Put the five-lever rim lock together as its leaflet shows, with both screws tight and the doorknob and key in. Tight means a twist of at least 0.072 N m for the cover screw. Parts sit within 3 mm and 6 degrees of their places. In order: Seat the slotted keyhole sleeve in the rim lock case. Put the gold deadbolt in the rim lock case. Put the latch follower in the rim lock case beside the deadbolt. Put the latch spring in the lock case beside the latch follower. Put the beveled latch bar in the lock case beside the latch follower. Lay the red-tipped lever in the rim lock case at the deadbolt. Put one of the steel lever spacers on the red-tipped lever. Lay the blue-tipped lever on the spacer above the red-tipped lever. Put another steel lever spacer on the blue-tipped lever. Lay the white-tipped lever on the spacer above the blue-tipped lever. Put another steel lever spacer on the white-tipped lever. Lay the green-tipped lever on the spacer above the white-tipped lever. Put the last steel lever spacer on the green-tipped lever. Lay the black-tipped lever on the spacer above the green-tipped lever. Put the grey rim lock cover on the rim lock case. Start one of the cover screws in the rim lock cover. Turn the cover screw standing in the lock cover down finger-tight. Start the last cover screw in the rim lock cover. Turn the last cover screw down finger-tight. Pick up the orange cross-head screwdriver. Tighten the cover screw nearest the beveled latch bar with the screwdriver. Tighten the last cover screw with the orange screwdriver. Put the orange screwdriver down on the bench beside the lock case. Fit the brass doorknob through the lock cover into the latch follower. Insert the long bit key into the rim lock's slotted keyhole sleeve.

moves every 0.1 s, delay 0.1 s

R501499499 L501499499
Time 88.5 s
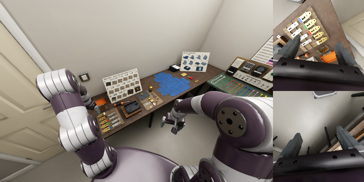C545 R556647315500600499402500521094e555536270 L415653346500600501402500521094e441545305

B501498503
B505495512
R501500499 B510490524
B515484535
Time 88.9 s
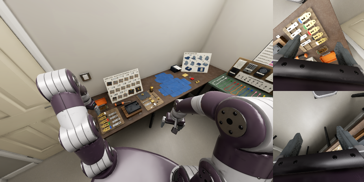C545 R557647316500600499402501521094e556536271 L416653347500600501402500520094e442545306

B519479546
B524475556
B527472563
B531469570
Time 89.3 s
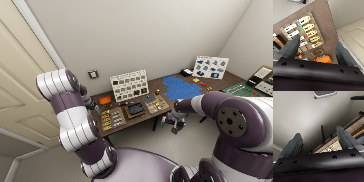C545 R556647316500600499402500521094e555536270 L416653347500600501402500521094e441545305

B533467576
B534467579
B534467578
B534467577
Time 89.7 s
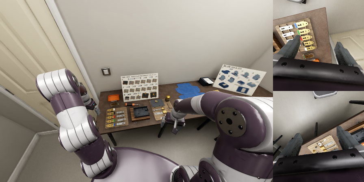C545 R556647316500600499402500521094e554537270 L415653347500600501402500521094e440545305

B532468574
B529470569
B526472562
B523476553
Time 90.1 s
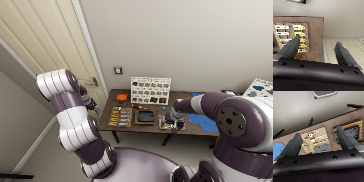C545 R556647315500600499402500521094e554536270 L415653346500600501402500520094e440545304

B519481544
B514486534
B509490522
B504496509
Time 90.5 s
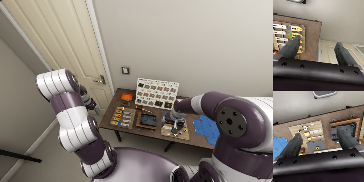C545 R556647315500600499402500521094e554536269 L415653346500600501402499521094e440545304

hold
hold
hold
hold
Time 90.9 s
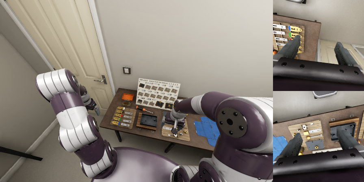C545 R556647316500600499402501521094e555536270 L416653347500600501402500520094e441545305

hold
hold
hold
hold
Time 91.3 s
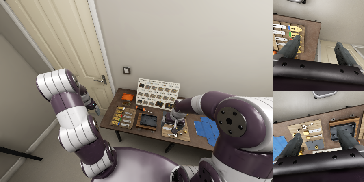C545 R556647315500600499402500521094e555536270 L415653347500600501402500520094e441545305

R510508501500501500500 L508504503500508500500
R521518504500502500500 L518509508500517500500
R533529508500504500500 L528514514500526500500
R543537511501505500460 L534518517500532500460
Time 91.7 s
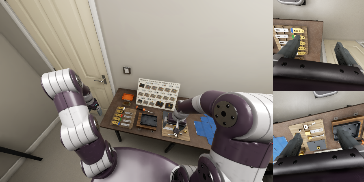C545 R564654318500600499403500524094e559540278 L422657350500600500410500543094e443547309

R547540512501505499460 L537519519501534500460
R548541511501506499460 L537520518501535500462
R546540510501506499464 L536519517501535500500
R546541510501506499500 L536520517500535499500
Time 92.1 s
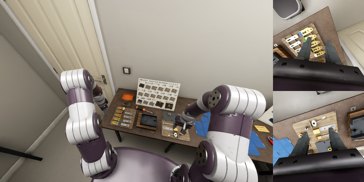C545 R583672322499600499405499532028e572552293 L437666358499600500442499582038e449553317

R541541509501505498500 L536520518500535499500
R535539508501504498500 L535519518501535499500
R524531505501503499500 L535519518501535499500
R512522501 L533518517501533499500
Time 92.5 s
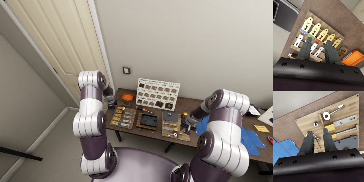C545 R597689326499600499408499538028e584566302 L452674367499600500491500600038e456560326

R504511500 L526515513501526499500
R501503499 L517509508501517499500
L508504503501509500500
hold
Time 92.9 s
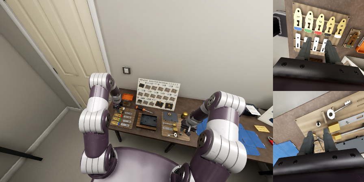C545 R599692326500600500408500538028e585569303 L461679371499600501519499598038e461565330

hold
hold
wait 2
R499498499
L499499498
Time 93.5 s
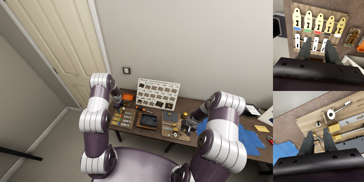C545 R599692326500600500408500538028e585569303 L461679371500600501519499598038e461565330

hold
hold
hold
R500506498
